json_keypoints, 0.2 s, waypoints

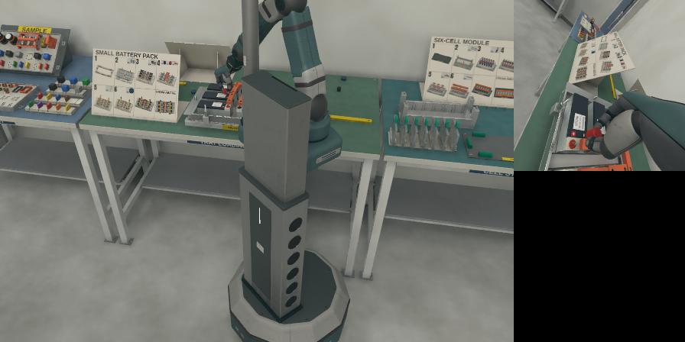R 20 480 1031, 11 2 -99, -21 98 -1, 6, tips 16 32 124, 16 60 125, 7 45 62. Base. Camera -862 -964 1947, 46 63 -63, 81 -59 -1
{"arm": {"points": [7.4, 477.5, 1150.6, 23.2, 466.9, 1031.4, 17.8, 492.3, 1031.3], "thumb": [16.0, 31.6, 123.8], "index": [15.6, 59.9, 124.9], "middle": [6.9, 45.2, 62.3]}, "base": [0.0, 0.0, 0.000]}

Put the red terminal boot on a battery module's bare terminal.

{"arm": {"points": [7.3, 477.5, 1150.7, 22.5, 469.8, 1031.5, 18.3, 489.4, 1031.3], "thumb": [17.3, 42.5, 120.8], "index": [17.4, 49.8, 121.7], "middle": [6.9, 44.7, 62.6]}, "base": [0.0, 0.0, -0.001]}
